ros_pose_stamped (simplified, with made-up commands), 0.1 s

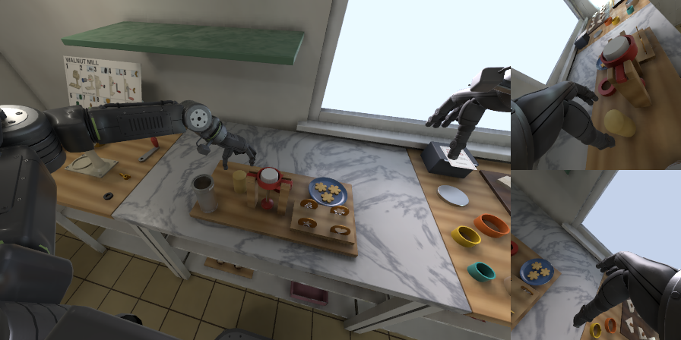R 508 -239 1139, 0 0 -100, 100 0 0, 81, tips 13 -10 103, 18 89 104, 3 90 105, -11 90 102, -24 88 86. L 546 179 932, 0 0 -100, -50 86 0, 67, tips 13 0 104, 20 -79 106, 5 -80 105, -8 -34 56, -18 -33 50. Base. Head 14 46. Camera 132 20 1359, 68 17 -72, 25 -97 0
right_pose: {position: {x: 0.5079, y: -0.2393, z: 1.1393}, orientation: {x: -0.708, y: -0.707, z: 0.001, w: 0.001}}
right_gripper: {position: 0.0806}
right_thumb: {thumb_x: 0.0125, thumb_y: -0.0103, thumb_z: 0.1033}
right_index: {index_x: 0.0177, index_y: 0.0890, index_z: 0.1043}
right_middle: {middle_x: 0.0033, middle_y: 0.0896, middle_z: 0.1053}
right_ring: {ring_x: -0.0105, ring_y: 0.0899, ring_z: 0.1022}
right_little: {little_x: -0.0237, little_y: 0.0878, little_z: 0.0858}
left_pose: {position: {x: 0.5461, y: 0.1793, z: 0.9316}, orientation: {x: 0.260, y: -0.966, z: -0.001, w: 0.000}}
left_gripper: {position: 0.0671}
left_thumb: {thumb_x: 0.0127, thumb_y: 0.0002, thumb_z: 0.1044}
left_index: {index_x: 0.0197, index_y: -0.0795, index_z: 0.1056}
left_middle: {middle_x: 0.0054, middle_y: -0.0795, middle_z: 0.1052}
left_ring: {ring_x: -0.0082, ring_y: -0.0339, ring_z: 0.0556}
left_little: {little_x: -0.0179, little_y: -0.0329, little_z: 0.0502}
base: {forward: 0.0000, left: 0.0000, turn_left: 0.000}
head: {pan: 0.251, tilt: 0.796}

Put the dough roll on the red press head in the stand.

right_pose: {position: {x: 0.5080, y: -0.2393, z: 1.1392}, orientation: {x: -0.708, y: -0.707, z: 0.001, w: 0.000}}
left_pose: {position: {x: 0.5463, y: 0.1800, z: 0.9275}, orientation: {x: 0.261, y: -0.965, z: -0.001, w: -0.001}}
left_gripper: {position: 0.0684}
left_thumb: {thumb_x: 0.0129, thumb_y: 0.0009, thumb_z: 0.1044}
left_index: {index_x: 0.0201, index_y: -0.0796, index_z: 0.1055}
left_middle: {middle_x: 0.0054, middle_y: -0.0800, middle_z: 0.1052}
left_ring: {ring_x: -0.0082, ring_y: -0.0344, ring_z: 0.0556}
left_little: {little_x: -0.0177, little_y: -0.0332, little_z: 0.0504}
base: {forward: 0.0001, left: 0.0000, turn_left: 0.000}
